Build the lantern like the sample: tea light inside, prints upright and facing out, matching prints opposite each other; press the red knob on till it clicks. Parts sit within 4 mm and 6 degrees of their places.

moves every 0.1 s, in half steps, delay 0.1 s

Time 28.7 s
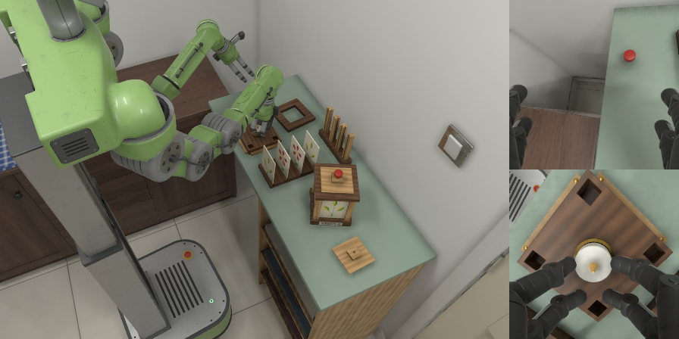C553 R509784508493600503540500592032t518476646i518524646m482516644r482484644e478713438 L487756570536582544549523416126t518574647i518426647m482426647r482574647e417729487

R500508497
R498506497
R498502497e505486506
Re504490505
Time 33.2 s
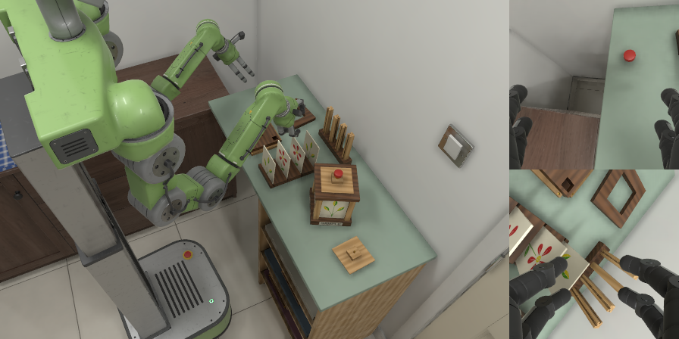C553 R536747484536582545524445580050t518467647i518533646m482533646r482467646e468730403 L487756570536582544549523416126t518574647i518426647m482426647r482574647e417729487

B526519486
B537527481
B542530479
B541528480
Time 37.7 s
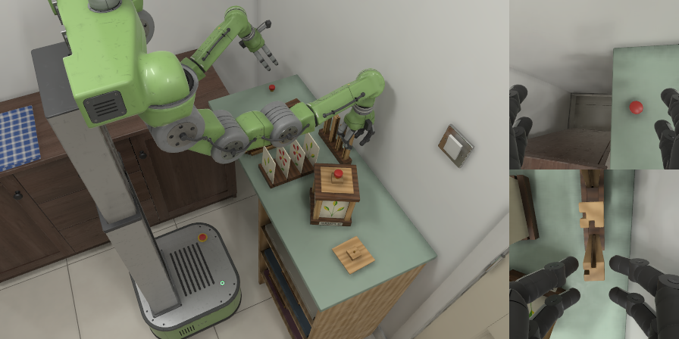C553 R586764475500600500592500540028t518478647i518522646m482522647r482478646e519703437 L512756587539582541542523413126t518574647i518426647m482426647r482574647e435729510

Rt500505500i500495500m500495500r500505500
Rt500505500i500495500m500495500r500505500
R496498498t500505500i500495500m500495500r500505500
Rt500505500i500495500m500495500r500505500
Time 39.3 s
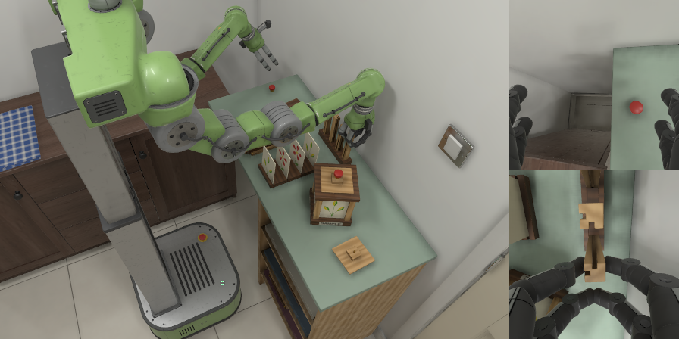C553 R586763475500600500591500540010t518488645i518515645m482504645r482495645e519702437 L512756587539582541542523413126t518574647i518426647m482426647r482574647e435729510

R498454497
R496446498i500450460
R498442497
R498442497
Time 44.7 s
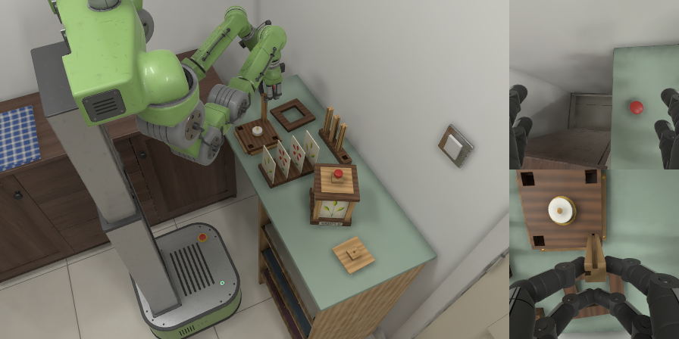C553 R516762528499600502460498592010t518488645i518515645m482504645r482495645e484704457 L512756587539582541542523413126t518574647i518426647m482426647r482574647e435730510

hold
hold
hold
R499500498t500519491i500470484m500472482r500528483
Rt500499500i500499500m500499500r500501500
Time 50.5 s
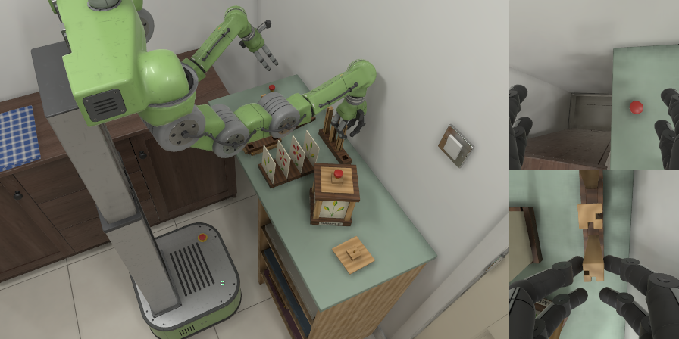C553 R582763486500600500592500540015t518484647i518516647m482512647r482486646e517700442 L512756587539582541542523413126t518574647i518426647m482426647r482574647e435730510

Rm500495500r500504500
Rm500495500r500504500
Rr500505500
Rr500505500
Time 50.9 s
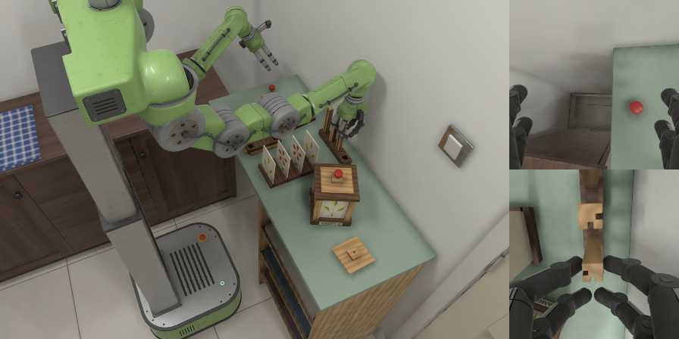C553 R582763486500600500592500540017t518483647i518516646m482507647r482490646e517700442 L512756587539582541542523413126t518574647i518426647m482426647r482574647e435730510

Rr500505500
R498496497t500515494i500479491m500478488r500520489
R498482497t500530484i500460475m500460470r500538472
R498466497t500539474i500450459m500450451r500548454
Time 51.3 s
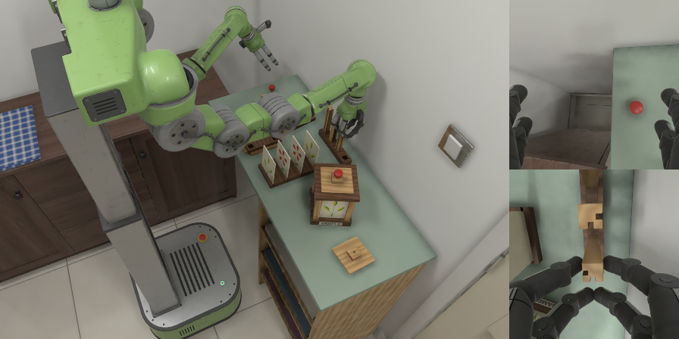C553 R582763486500600500592500540014t518484646i518514646m482505647r482494647e517700442 L512756587539582541542523413126t518574647i518426647m482426647r482574647e435730510

R498452497i500451460m500452453
R498444497m500452453r500547456e504490502 Le500492500
R498440497t500536476
R498442497
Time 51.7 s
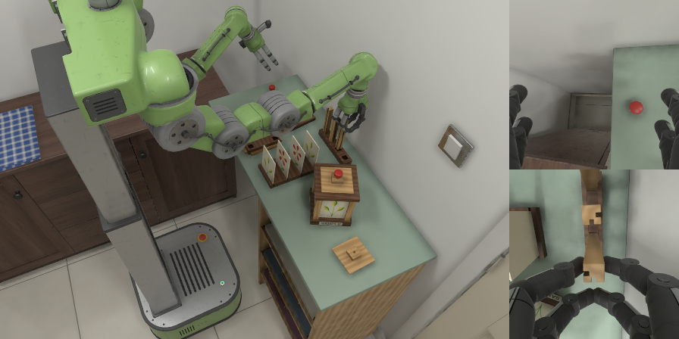C553 R582755486500600500592499540010t518487645i518513645m482503646r482495645e517698442 L512756587539582541542523413126t518574647i518426647m482426647r482574647e435730510

R498442497
R498442497
R498440497
R498442497
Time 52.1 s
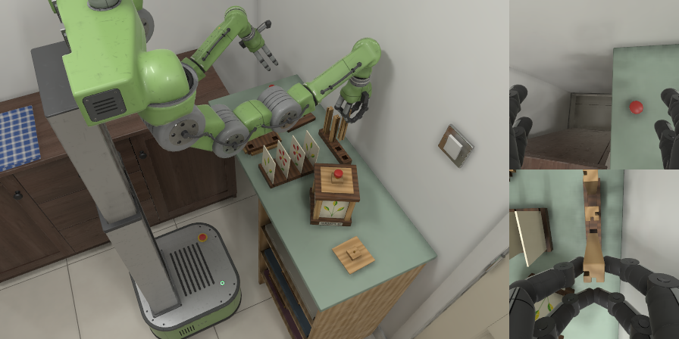C553 R582743486500600500592499540010t518487645i518513645m482503646r482495645e518694443 L512756587539582541542523412126t518574647i518426647m482426647r482574647e435729510

R499440498
R498440497
R498440497
R492442499500498500500
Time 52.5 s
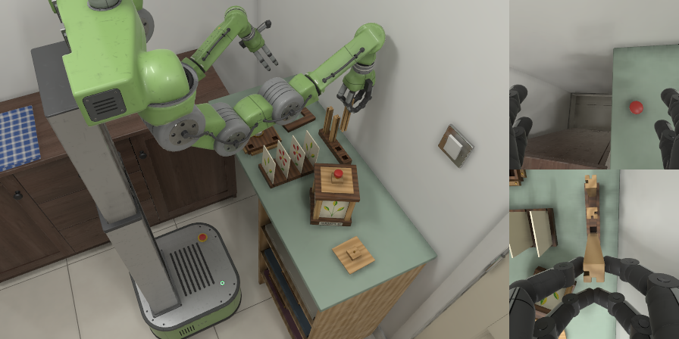C553 R582731486500600500592499540010t518487645i518513645m482503646r482495645e519687443 L512756587539582541542523413126t518574647i518426647m482426647r482574647e435729510

R470446508500492500500
R442458517500484500500
R417486526498470501500
R400510531498454501500
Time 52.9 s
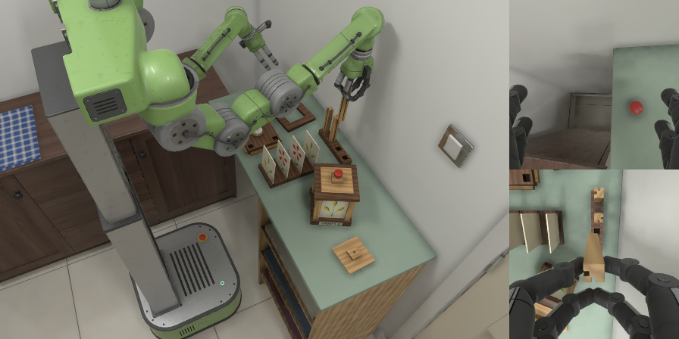C553 R577721488501600501589499545010t518487645i518513645m482503646r482495645e516682444 L512756587539582541542523413126t518574647i518426647m482426647r482574647e435729510

R393528534498446501500
R393534534500444500500
R394538533500442500500
R396538535500442503500
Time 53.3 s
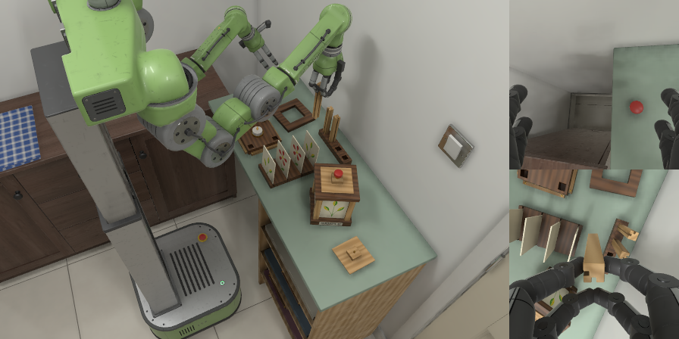C553 R556725495501600500569499573010t518487645i518513645m482503646r482495645e502687444 L512756587539582541542523413126t518574647i518426647m482426647r482574647e435729510

R396538535500442503500
R396536535498442501500
R396536532500442500500
R397534534501442502500
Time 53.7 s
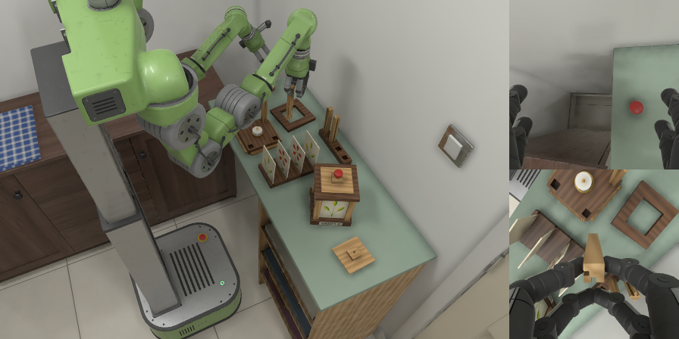C553 R535733503501600500533500594010t518487645i518513645m482503646r482495645e490694444 L512756587539582541542523413126t518574647i518426647m482426647r482574647e435729510

R397536534501444502500
R397536534498444501500
R399538532498444501500
R402540533501446502500
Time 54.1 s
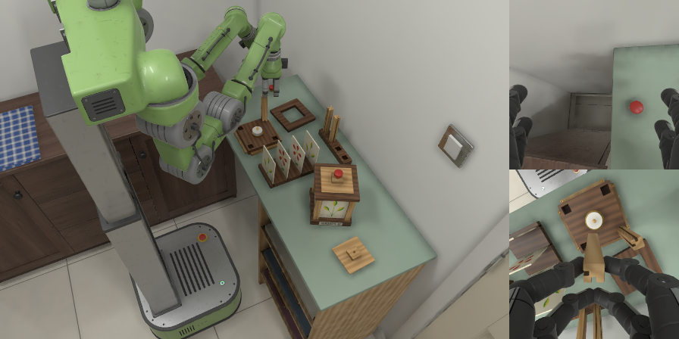C553 R514740510501600500493500600010t518487645i518513645m482503646r482495645e479699444 L512756587539582541542523413126t518574647i518426647m482426647r482574647e435729510

R411548528501456502500
R424554523501470502500
R451552512501484502500
R478540504501494502500
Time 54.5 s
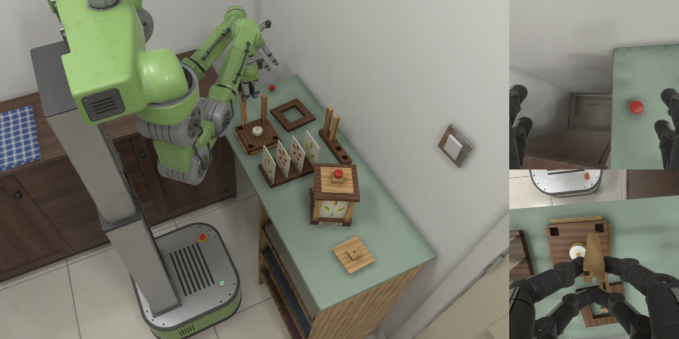C553 R495750517501600500462500593010t518487645i518513645m482503646r482495645e472705445 L512756587539582541542523413126t518574647i518426647m482426647r482574647e435729510

R494522499
hold
hold
hold
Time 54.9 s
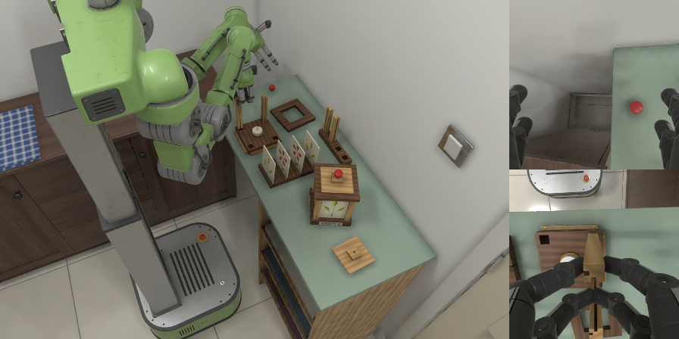C553 R492756518500600500460500591010t518487645i518513645m482503646r482495645e471709445 L512756587539582541542523413126t518574647i518426647m482426647r482574647e435729510

R502498499503498500500
R504500499503496500500
R503504498t500535476i500451459
R500504497
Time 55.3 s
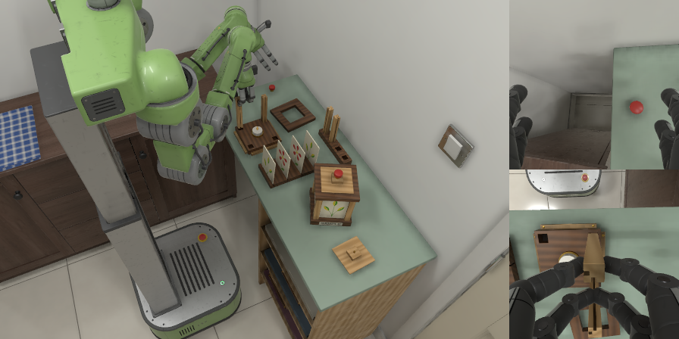C553 R493756518500600501458499591010t518487645i518513645m482503646r482495645e471709445 L512756587539582541542523413126t518574647i518426647m482426647r482574647e435729510

R500506497
R500508497
R498512497
R498514497
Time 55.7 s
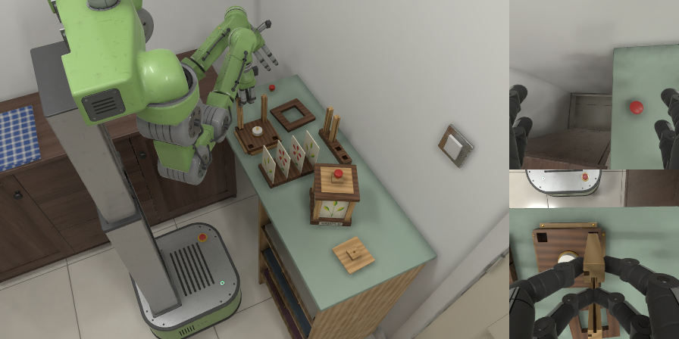C553 R493758518499600501458499591010t518487645i518513645m482503646r482495645e471710445 L512756587539582541542523413126t518574647i518426647m482426647r482574647e435729510

R499514496
R500514497
R500516497
R499514498
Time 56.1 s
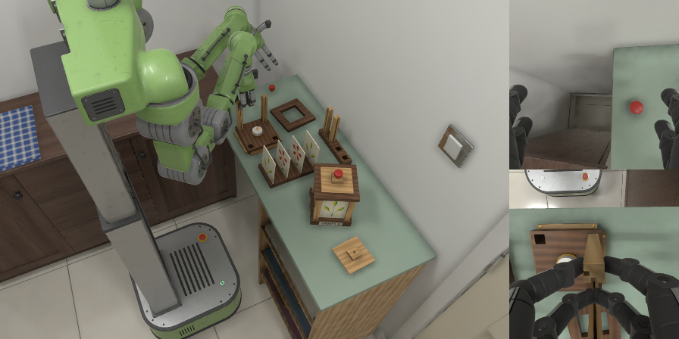C553 R493761518499600501458499591010t518487645i518513645m482503646r482495645e471712445 L512756587539582541542523413126t518574647i518426647m482426647r482574647e435729510

R498510497
hold
hold
Rt500528484i500459472m500460468r500539470
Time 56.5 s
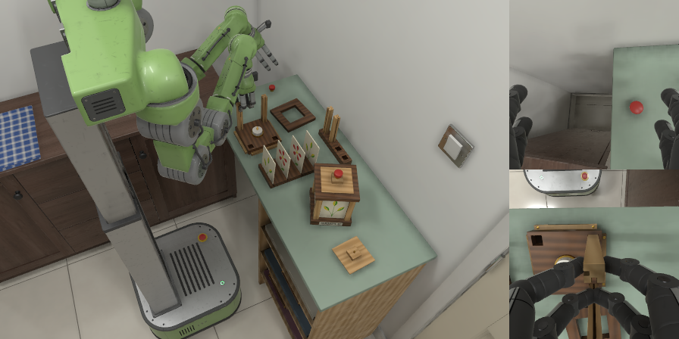C553 R493763518499600501458499591010t518487645i518513645m482503646r482495645e471713444 L512756587539582541542523413126t518574647i518426647m482426647r482574647e435729510

Rt500510496i500484494m500484492r500515493
Rt500499500i500500501m500500501r500500501
Rt500499500i500501500m500501500r500499500
Rt500499499i500501499m500501499r500499499
Rt500499500i500501500m500501499r500499499
Rt500495500i500505500m500506499r500494499
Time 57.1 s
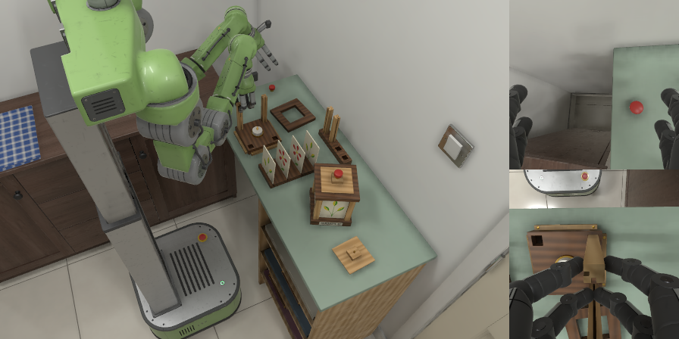C553 R493763518499600501458499591016t518484645i518516646m482506647r482492646e471713444 L512756587539582541542523413126t518574647i518426647m482426647r482574647e435729510

Rt500486501i500513500m500517500r500484500
Ri500512500m500518500r500484501
Rt500493501i500506501r500487501
Rt500501500i500501500m500507500
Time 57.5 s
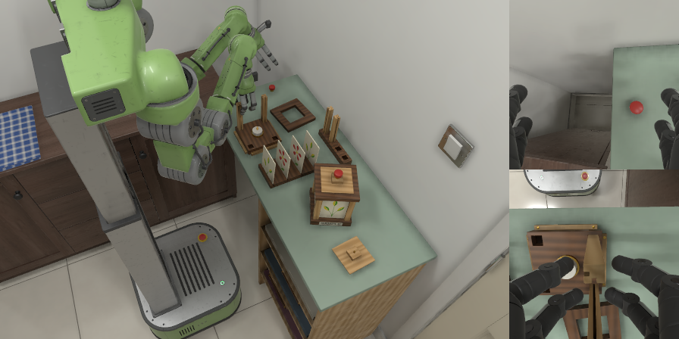C553 R493763518500600501458499591039t518472646i518527646m482521646r482478646e471713444 L512756587539582541542523413126t518574647i518426647m482426647r482574647e435729510

Rt500503500m500503500
R500496497i500499500
R500482497m500501500
R500466497
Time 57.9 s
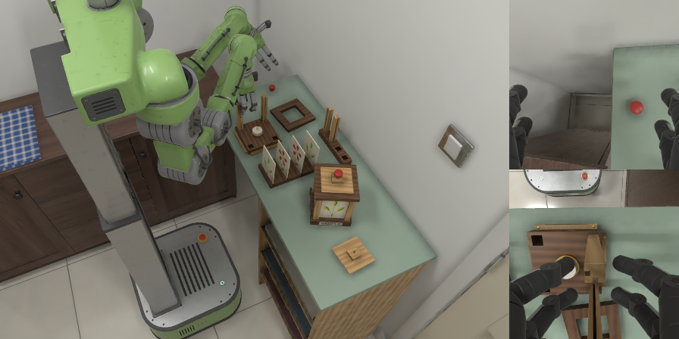C553 R493763518500600501458499591036t518474646i518526646m482525647r482474647e471713444 L512756587539582541542523413126t518574647i518426647m482426647r482574647e435729510

R502454496
R508450494500504500500
R537458486500514500500
R571470478500526500500
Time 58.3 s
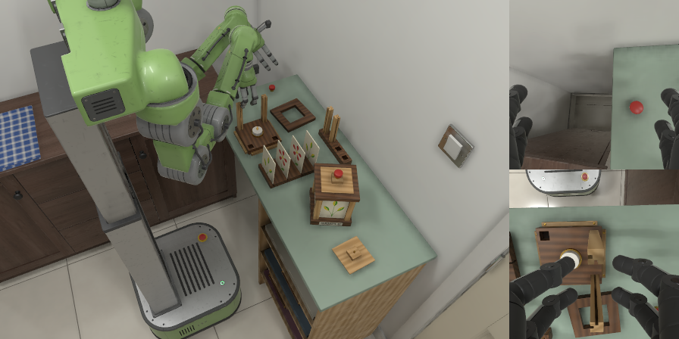C553 R495754518500600501460499592036t518474646i518526647m482526647r482474647e471709445 L512756587539582541542523413126t518574647i518426647m482426647r482574647e435729510

R596486471500544500500
R605494470500560500500
R607500468500566500500
R607498468499568498500
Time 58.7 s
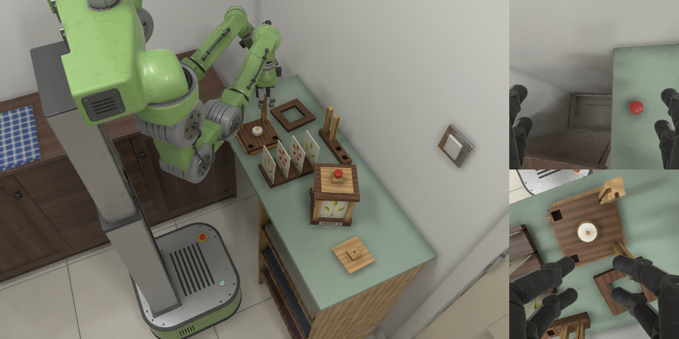C553 R515751513500600501493498600036t518474646i518526647m482526647r482474647e479707445 L512756587539582541542523412126t518574647i518426647m482426647r482574647e435729510

R607500468499568498500
R607498468499568498500
R607500468500568500500e559484505
R607498468500568500500
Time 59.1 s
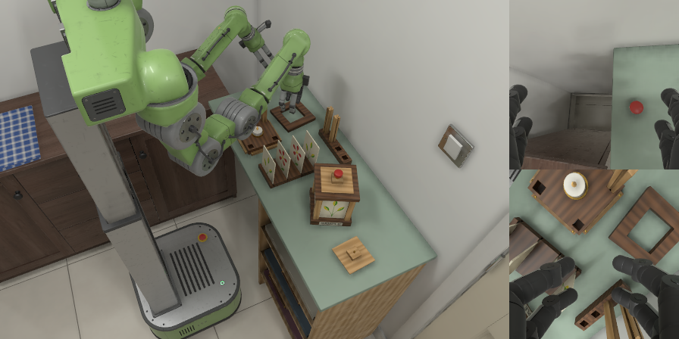C553 R537751507500600500541500591036t518474646i518526647m482526647r482474647e490707446 L512756587539582541542523413126t518574647i518426647m482426647r482574647e435729510

R608500467499568498500
R607500468500566497500
R607500468500564497500
R602502469502558499500
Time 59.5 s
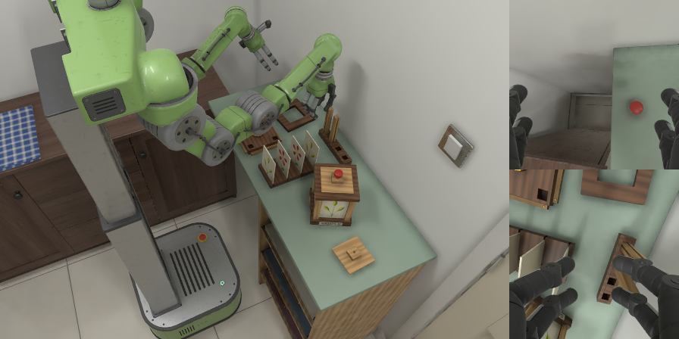C553 R560752501500600500578500562036t518474646i518526647m482526647r482474647e503702447 L512756587539582541542523413126t518574647i518426647m482426647r482574647e435729510

R585510475502540499500
R563520480502522499500
R533532487
R509540495
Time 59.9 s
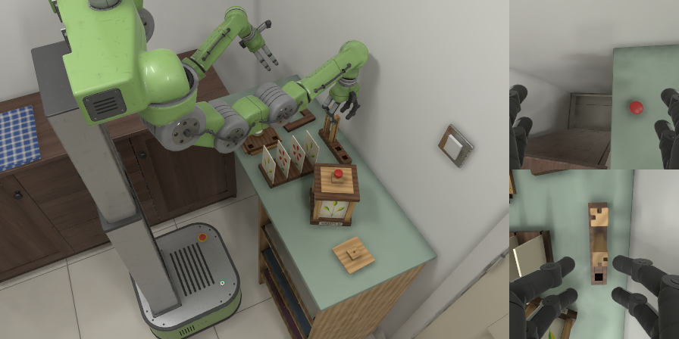C553 R576755496499600500592501540036t518474646i518526647m482526647r482474647e515696448 L512756587539582541542523413126t518574647i518426647m482426647r482574647e435729510

R499542498
R497532500
R498518497
hold
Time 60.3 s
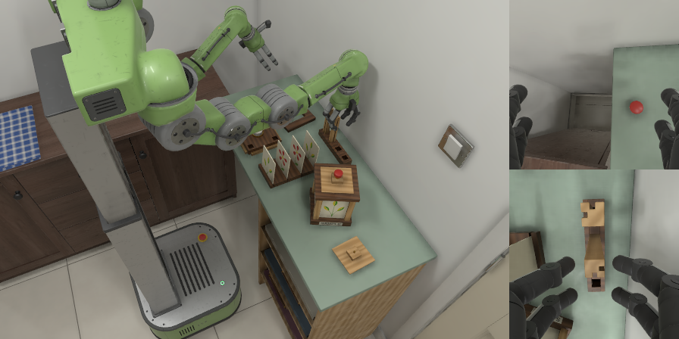C553 R577763496500600500592500540036t518474646i518526647m482526647r482474647e516697448 L512756587539582541542523413126t518574647i518426647m482426647r482574647e435729510

R498500497
hold
Rt500502500i500497500m500497500r500503500
R499498498499500498500t500504500i500495500m500495500r500505500
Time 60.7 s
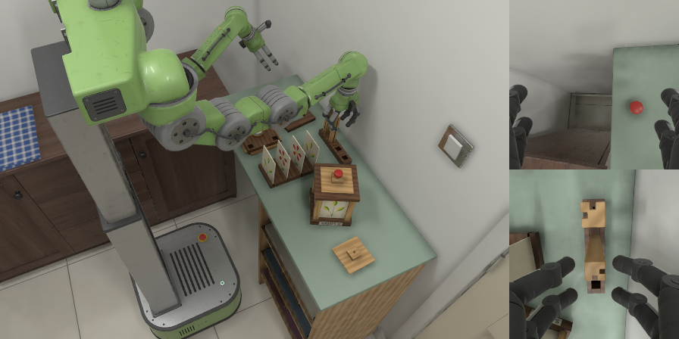C553 R577763496500600500592500540036t518474646i518526647m482526647r482474647e516698448 L512756587539582541542523413126t518574647i518426647m482426647r482574647e435729510

R499500498t500504500i500495500r500505500
Rt500504500i500495500m500495500r500505500
Rt500504500i500495500m500495500r500505500
R498498497t500504500i500495500m500495500r500505500
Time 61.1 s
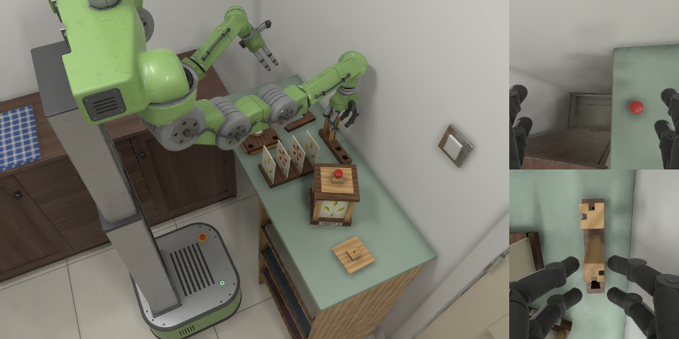C553 R577764496500600500592500540025t518479646i518521647m482520647r482480647e516698448 L512756587539582541542523413126t518574647i518426647m482426647r482574647e435729510

Rt500504500i500495500m500495500r500505500
Rt500504500i500495500m500495500r500505500
Rt500504500i500495500m500495500r500505500
Rt500502500i500498500m500495500r500505500
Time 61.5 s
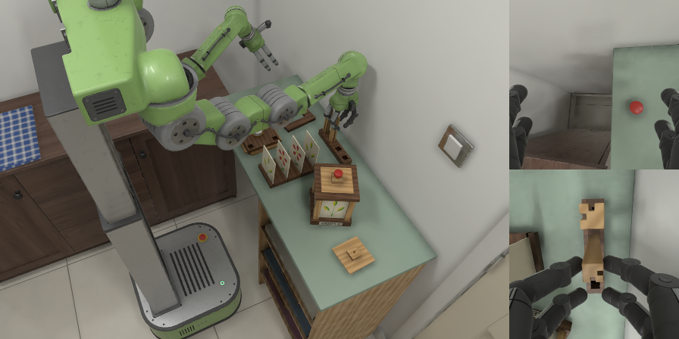C553 R577764496500600500592500540016t518483646i518516647m482515647r482485647e516698448 L512756587539582541542523413126t518574647i518426647m482426647r482574647e435729510

Rt500499500i500500499m500495500r500506500
Ri500500499m500495500r500506500
Rm500495500r500506500
Rm500495500r500505500
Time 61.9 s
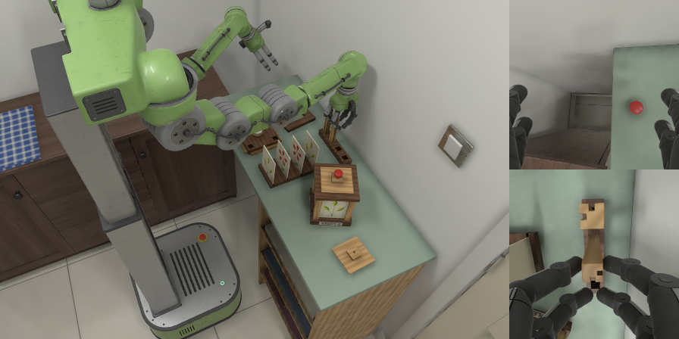C553 R577764496500600500592500540017t518483647i518516646m482509647r482492647e516698448 L512756587539582541542523413126t518574647i518426647m482426647r482574647e435729510

Rt500508497i500489496m500490495r500511495
Rt500524489i500468483m500470480r500531479
Rt500536478i500453465m500455461r500545460
Rt500538474i500451459m500453456r500547454
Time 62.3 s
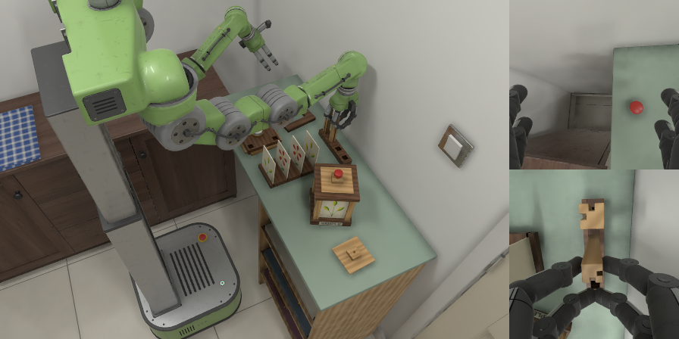C553 R577764496500600500592500540011t518485646i518513646m482505645r482496646e516698448 L512756587539582541542523413126t518574647i518426647m482426647r482574647e435729510

R498496497t500537475m500454457r500546456
R498482497
R496466498
R490454497
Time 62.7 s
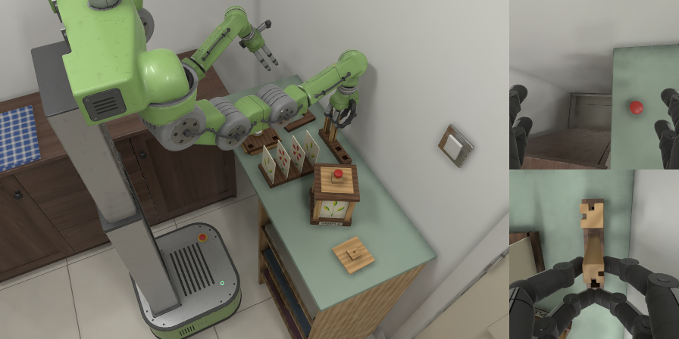C553 R577762496501600500592500540010t518487645i518513645m482505645r482496645e516698448 L512756587539582541542523413126t518574647i518426647m482426647r482574647e435729510

R481450495500496500500
R454458495500480500500
R421472495500462500500
R401486496500446500500
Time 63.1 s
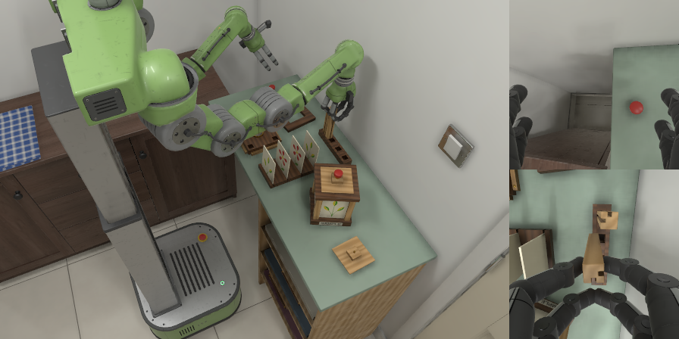C553 R571753496501600500588499548010t518487645i518513645m482505645r482496645e512699447 L512756587539582541542523413126t518574647i518426647m482426647r482574647e435729510

R398494495498436501500e434526480 Le502502503
R398498495498430501500
R398498495500430503500
R398500495500430503500
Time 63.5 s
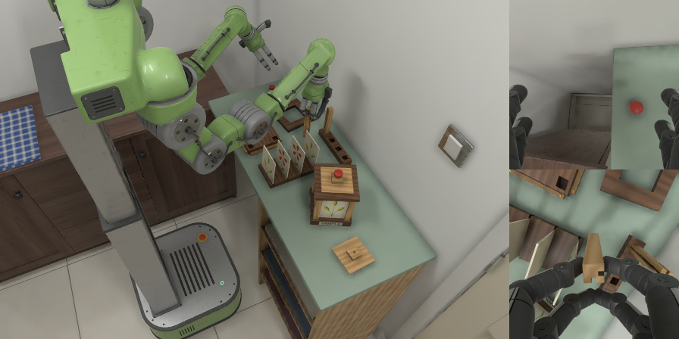C553 R550751496502600501558498581010t518487645i518513645m482505645r482496645e498706442 L512756587539582541542523413126t518574647i518426647m482426647r482574647e435729510

R398500495498430501500
R398500495498430501500
R396500496498430501500
R398500495498428501500
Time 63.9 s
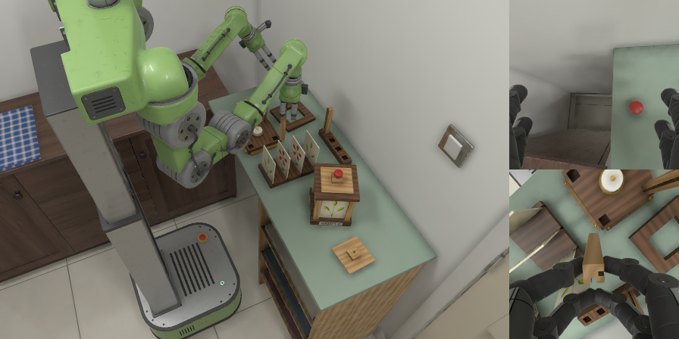C553 R530751495501600501513499599010t518487645i518513645m482505645r482496645e485710436 L512756587539582541542523412126t518574647i518426647m482426647r482574647e435729510

R399500497498430501500
R401504496498440501500
R409510497498452501500
R436520496500472503500
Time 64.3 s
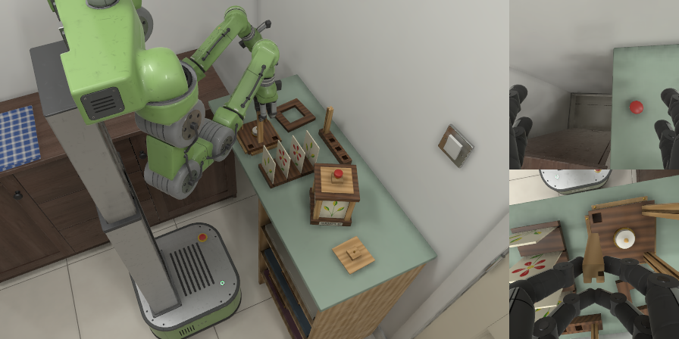C553 R509752495501600501468500595010t518487645i518513645m482505645r482496645e474711430 L512756587539582541542523412126t518574647i518426647m482426647r482574647e435729510

R465524497500488503500
R485518497
hold
hold
